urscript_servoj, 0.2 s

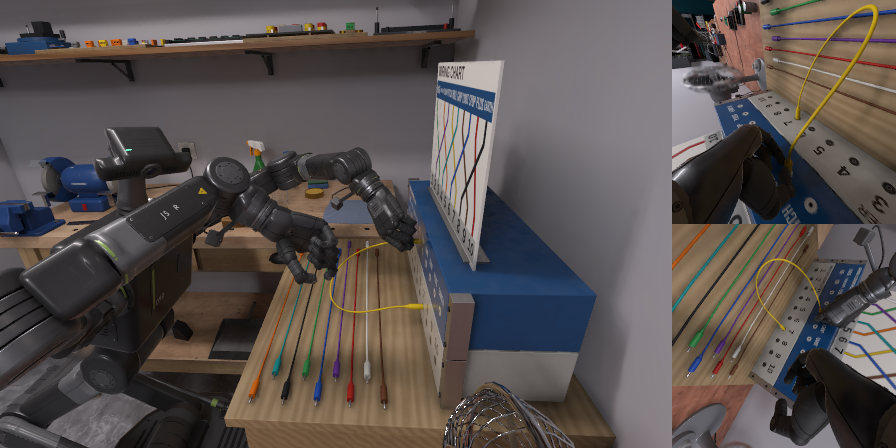R joints 149 46 -101 112 80 -79 -15, 540 -217 196, 56 -61 -56, 55 78 -31, 12, tips 17 28 107, 18 66 108, 7 43 74, -10 40 66, -21 39 60. L joints 125 20 -93 69 95 -53 -66, 715 29 147, 80 13 -58, 6 95 30, 0, tips 19 -37 105, 18 -57 108, 6 -45 63, -10 -43 56, -22 -42 51. Torso joints 136. Base. Camera 612 -694 513, -9 91 -41, 100 8 -4
servoj([2.6006, 0.8022, -1.7541, 1.9590, 1.4012, -1.3828, -0.2559]) # right
rq_move(224) # right
set_thumb([0.017, 0.028, 0.107]) # right
set_index([0.018, 0.066, 0.108]) # right
set_middle([0.007, 0.043, 0.074]) # right
set_ring([-0.010, 0.040, 0.066]) # right
set_little([-0.021, 0.039, 0.060]) # right
servoj([2.1901, 0.3432, -1.6156, 1.1979, 1.6633, -0.9286, -1.1508]) # left
rq_move(255) # left
set_thumb([0.019, -0.037, 0.105]) # left
set_index([0.018, -0.057, 0.108]) # left
set_middle([0.006, -0.045, 0.063]) # left
set_ring([-0.010, -0.043, 0.056]) # left
set_little([-0.022, -0.042, 0.051]) # left
set_torso([0.136])
set_base([0.000, 0.000, 0.0000])

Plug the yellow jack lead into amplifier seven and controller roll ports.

servoj([2.5993, 0.8007, -1.7546, 1.9563, 1.4008, -1.3819, -0.2570]) # right
set_ring([-0.010, 0.040, 0.065]) # right
set_little([-0.022, 0.040, 0.059]) # right
servoj([2.1835, 0.3375, -1.6147, 1.1731, 1.6628, -0.9265, -1.1676]) # left
set_thumb([0.020, -0.056, 0.093]) # left
set_index([0.023, -0.038, 0.095]) # left
set_ring([-0.010, -0.042, 0.056]) # left
set_little([-0.021, -0.041, 0.051]) # left
set_base([0.000, 0.000, -0.0002])
